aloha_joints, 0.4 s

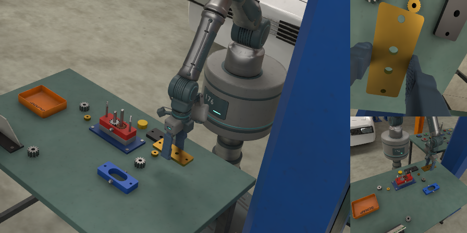R joints -21 43 102 1 41 -81, 521 195 90, -11 -3 -99, -97 -20 11, 56. Torso joints 244. Base. Camera 1520 1193 1170, -57 -60 -56, -77 63 12
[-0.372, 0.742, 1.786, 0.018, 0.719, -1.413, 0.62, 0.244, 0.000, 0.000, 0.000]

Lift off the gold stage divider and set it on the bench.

[-0.423, 0.866, 1.754, 0.038, 0.618, -1.380, 0.51, 0.244, 0.000, 0.000, 0.000]
